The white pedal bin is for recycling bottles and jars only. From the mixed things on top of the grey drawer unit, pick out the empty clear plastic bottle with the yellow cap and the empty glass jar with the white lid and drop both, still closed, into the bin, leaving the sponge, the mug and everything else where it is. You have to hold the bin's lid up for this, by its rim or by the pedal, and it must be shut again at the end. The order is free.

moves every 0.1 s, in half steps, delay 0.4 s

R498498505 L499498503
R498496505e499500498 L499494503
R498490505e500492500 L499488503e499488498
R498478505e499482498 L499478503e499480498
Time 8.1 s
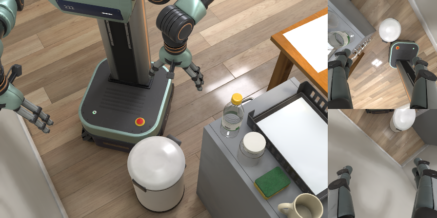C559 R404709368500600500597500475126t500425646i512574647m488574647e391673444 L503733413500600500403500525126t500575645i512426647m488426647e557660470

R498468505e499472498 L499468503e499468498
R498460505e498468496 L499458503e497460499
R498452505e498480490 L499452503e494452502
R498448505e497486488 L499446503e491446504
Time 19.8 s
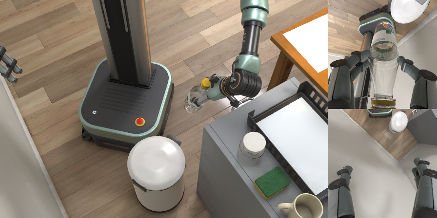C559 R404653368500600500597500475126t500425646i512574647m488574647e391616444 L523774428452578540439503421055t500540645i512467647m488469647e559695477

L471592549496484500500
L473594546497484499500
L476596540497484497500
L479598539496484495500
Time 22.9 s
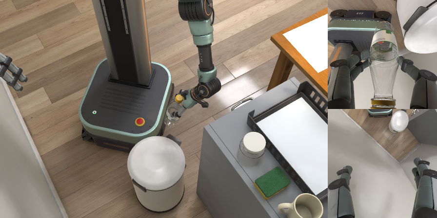C559 R404661368500600500597500475126t500425646i512574647m488574647e392624444 L503851460446583514473499404055t500540645i512467647m488469647e521734487

R498542505e499546498 L498540501e500542500
R498542505e499546498 L501542502e499542498
R498542505e499546498 L499540503e499542498
R498538505e499544498 L498538501e502540504
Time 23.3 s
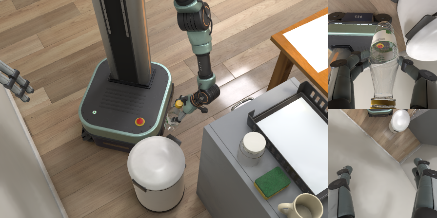C559 R404673368500600501597500475126t500425646i512574647m488574647e392634444 L503863460446583514473499404055t500540645i512467647m488469647e520744485

R498540505e499546498 L499540503e501542502
R498540505e499544498 L500540500e499542498
R498542505e499546498 L500540500e499542498
R498540505e499544498 L500538500e500542500
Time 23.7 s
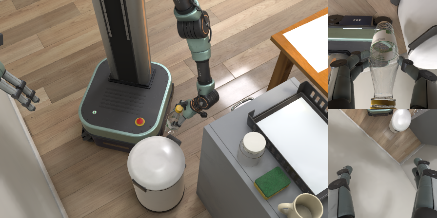C559 R404682368500600501597500475126t500425646i512574647m488574647e392644444 L503873460446583514473499404055t500540645i512467647m488469647e520754485

R498540505e499546498 L501540502e501542502
R498542505e499546498 L500540500e500542500
R498542505e499546498 L500542500e500544500
R498542505e499546498 L498540501e500544500
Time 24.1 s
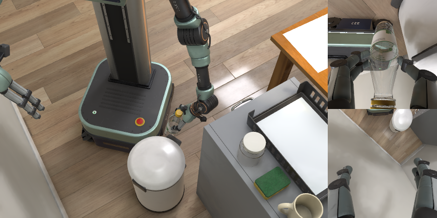C559 R404691368500600500597500475126t500425646i512574647m488574647e392653444 L503882460446583514473499404055t500540645i512467647m488469647e520763485

R498542505e499546498 L499542503e499542498
R498542505e499546498 L501542502e499542498
R498536505e500544500 L500536500e503542507
R498528505e498550496 L500528500e510538520
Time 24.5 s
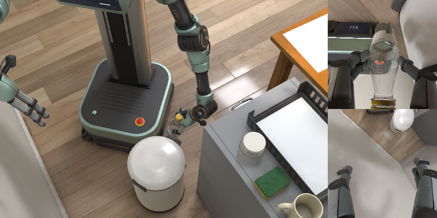C559 R404700368500600501597500475126t500425646i512574647m488574647e392663444 L503891460446583514473499404055t500540645i512467647m488469647e520773486

R498518505e498536496 L500516500e506524515
Re499518498 L499508503e502512504
R499500503
L498500501
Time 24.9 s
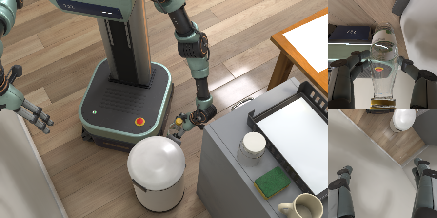C559 R404710368500600500597500475126t500425646i512574647m488574647e392672444 L503901460446583514473499404055t500540645i512467647m488469647e521782486

hold
hold
L497498499
R498500505 L490498487502498499500
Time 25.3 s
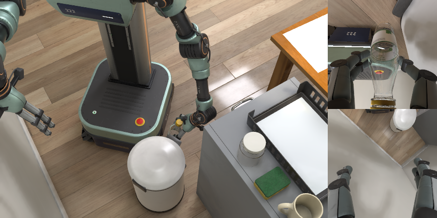C559 R404713368500600500597500475126t500425646i512574647m488574647e391678443 L503904460446583514473499404055t500540645i512467647m488469647e522785489

L482496473
L481486471
L485474478
L494464490
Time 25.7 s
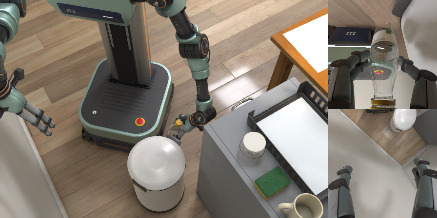C559 R404713368500600500597500475126t500425646i512574647m488574647e391678443 L503904459446583514474499404055t500540645i512467647m488469647e521785488

L500458500501500502500
L500452500502500504500
L501446497502500504500
L498438494504502505500
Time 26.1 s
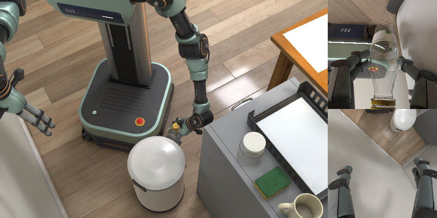C559 R404713368500600500597500475126t500425646i512574647m488574647e391677443 L499900454446583514474500403055t500540645i512467647m488469647e521786488

L494432492509502505500
L486424488512500508500
L481416486517502510500
L474410480519502509500
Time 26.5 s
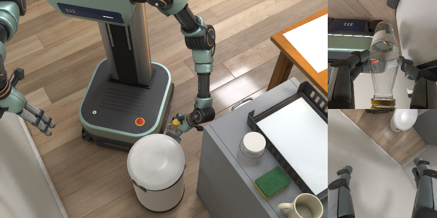C559 R404713368500600500597500475126t500425646i512574647m488574647e391677443 L499889454445582516474501403055t500540645i512467647m488469647e528782496

L466406475521502509500
L457406470518506506500
L452408463513508501500
L447422457500512494500
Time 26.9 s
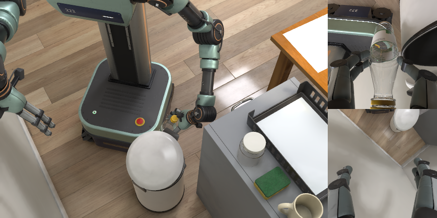C559 R404713368500600500597500475126t500425646i512574647m488574647e391677443 L496872451440576525473509404055t500540645i512467647m488469647e535778499

L447438446487518490500
L460472425478518488500
L483510412473514487500
L501540413473512487500t500491499i500509498
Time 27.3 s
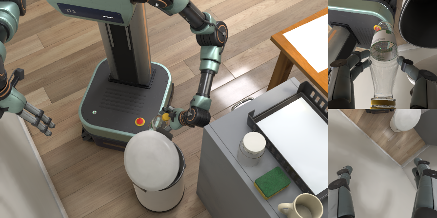C559 R404713368500600500597500475126t500425646i512574647m488574647e391677443 L488854445439571535469519407055t500540645i512467647m488469647e538776494

L513558421475510487500
L519568431478508488500
L522572443482506488500
L524570453485502489500
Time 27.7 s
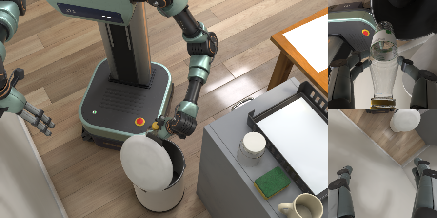C559 R404713368500600500597500475126t500425646i512574647m488574647e391677443 L480848429450581530460509409055t500540645i512467647m488469647e529782487

L524568460486500488500
L526564468488502488500
L524558475491502489500
L519542483492500490500
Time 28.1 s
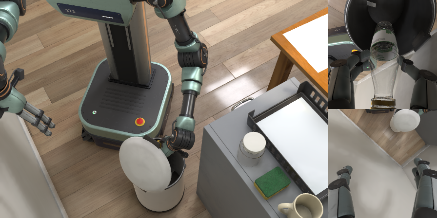C559 R404713368500600500597500475126t500425646i512574647m488574647e391677443 L485865412460590518454498411055t500540645i512467646m488469647e520786477

L513526490495500493500
L505510496
L500502500
L498498501499500498500
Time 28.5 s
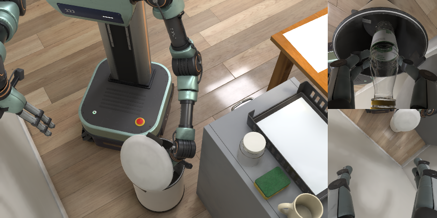C559 R404713368500600500597500475126t500425646i512574647m488574647e391677443 L491879405467594512453495412055t500540645i512467646m488469647e514786468

hold
hold
Lt500493500i500506499m500505499
Lt500498500i500502500m500502500
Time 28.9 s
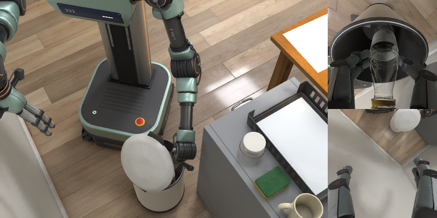C559 R404713368500600500597500475126t500425646i512574647m488574647e391677443 L492882404468594510453494412055t500540645i512467646m488469647e513786466

Lt500501500i500499500m500499500
Lt500502500i500498500m500498500
Lt500503500i500497500m500496500
Lt500504500i500496500m500496500
Lt500507500i500489500m500487500
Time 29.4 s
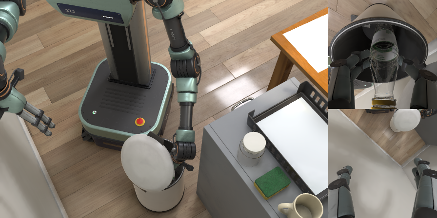C559 R404713368500600500597500475126t500425646i512574647m488574647e391677443 L492882404469594510453494412056t500541646i512467646m488469647e513786466

Lt500504500
Lt500501500
hold
hold
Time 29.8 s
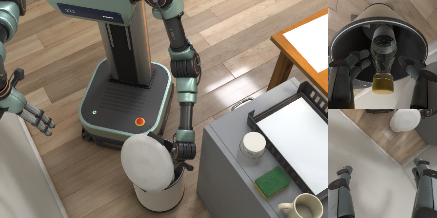C559 R404713368500600500597500475126t500425646i512574647m488574647e391677443 L492882404469594510453494412062t500544646i512464647m488466647e513786466

hold
hold
L491486515499502503500
L480472530498502505500
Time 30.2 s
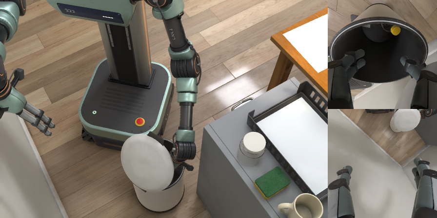C559 R404713368500600500597500475126t500425646i512574647m488574647e391677443 L492882404469594510453494412076t500548646i512455647m488455647e513786466

L474458547498502510500
L471444562497502514500
L480438571498504516500
L492438575500502520500
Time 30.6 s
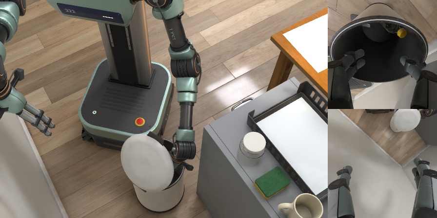C559 R404713368500600500597500475126t500425646i512574647m488574647e391677443 L491881405468594510452493412076t500548646i512454647m488454647e514786468

L505442576503500523500
L517448582505500524500
L528472584507496523500
L538500586512492523500
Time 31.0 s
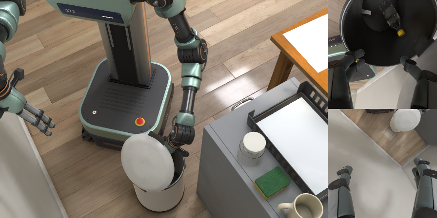C559 R404713368500600500597500475126t500425646i512574647m488574647e391677443 L486870417459591509452487413076t500548646i512454647m488454647e522785484

L538536575513490516500
L535566563513490510500
L525580550513490505500
L519582542512490502500
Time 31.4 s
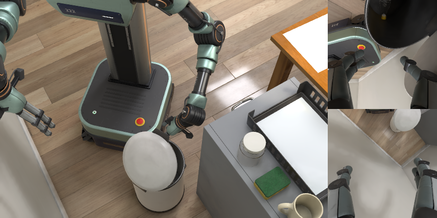C559 R404713368500600500597500475126t500425646i512574647m488574647e391677443 L489860435445583512455482412076t500547646i512454647m488454647e538776498

L516580532510492498500
L512574523507494495500
L509564516506496493500
L506552508504498494500
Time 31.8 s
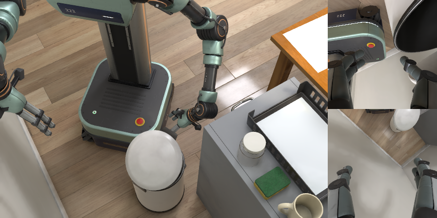C559 R404713368500600500597500475126t500425646i512574647m488574647e391677443 L496872449436576515464487408076t500547646i512454647m488454647e538775501

L502538504502498495500
L499524503
L501516502
L500512500501500497500
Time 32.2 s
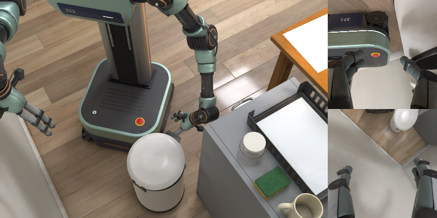C559 R404713368500600500597500475126t500425646i512574647m488574647e391677443 L499888455437576516469494405076t500547646i512454647m488454647e529782494

L499508498
L499506498t500500499
L499506498499500498500
L500508500
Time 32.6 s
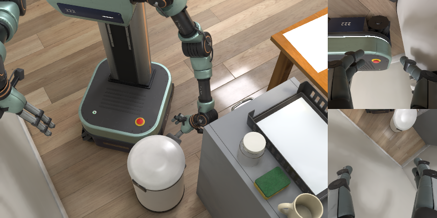C559 R404713368500600500597500475126t500425646i512574647m488574647e391677443 L499895455438577516470496405076t500547646i512454647m488454647e524784489

L500508500499500498500
L500508500
L498508501
L500510504501500497500t500500501
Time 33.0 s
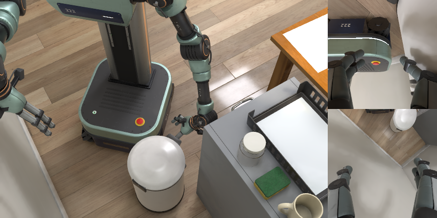C559 R404713368500600500597500475126t500425646i512574647m488574647e391677443 L499898455439577516470496405075t500547645i512454647m488454647e522785486

L508516514
L517518525
L520512526499500498500
L517502521
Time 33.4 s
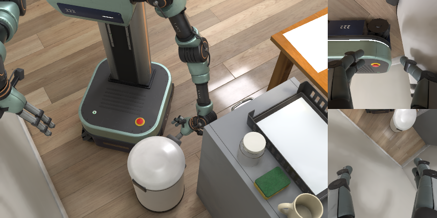C559 R404713368500600500597500475126t500425646i512574647m488574647e391677443 L499900455439577516470496405076t500547645i512454647m488454647e521786483

L511498515
hold
hold
hold
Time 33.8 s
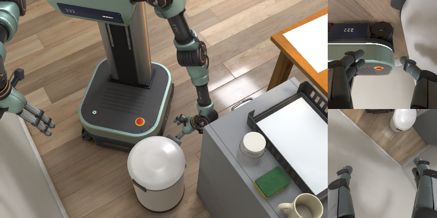C559 R404713368500600500597500475126t500425646i512574647m488574647e391677443 L502903459440578516470497405075t500547646i512454647m488454647e519786480

L514488512505498496500t500509500i500491500m500491500
L527474523510498492500t500517500i500483500m500483500
L530458526511500489500t500516500i500482500m500482500
L524444522511502489500t500514499
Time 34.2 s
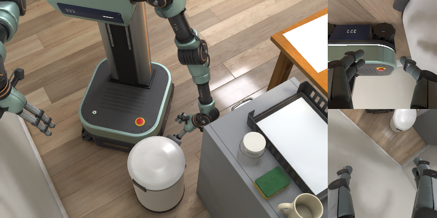C559 R404713368500600500597500475126t500425646i512574647m488574647e391677443 L503903461440578516470497405075t500547646i512454647m488454647e520786481

L521438519511502489500
L512428508510502487500t500504500
L503414497509502485500t500499500
L494404485507502486500t500499500i500499500
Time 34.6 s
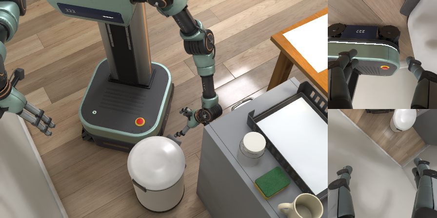C559 R404713368500600500597500475126t500425646i512574647m488574647e391677443 L508898464444581521471504405104t500561646i512440647m488440647e526783491

L490400470507502486500
L487398458506500484500
L486402452505500485500
L487406447503500486500
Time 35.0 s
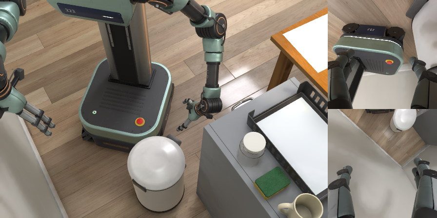C559 R404713368500600500597500475126t500425646i512574647m488574647e391677443 L511880466455585528470516406115t500567646i512435647m488435647e538774504

L485408443500500485500
L485408443500498485500
L486406441498498486500
L488408444498498486500
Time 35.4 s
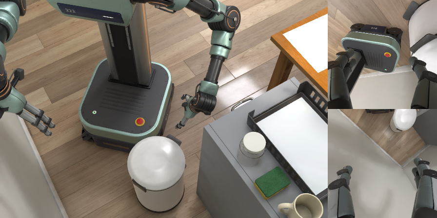C559 R404713368500600500597500475126t500425646i512574647m488574647e391677443 L509859457466588532472523407115t500567646i512434647m488435647e549765503

L487406447498498486500
L491406447496498486500
L496404448496498484500
L503406445495498483500
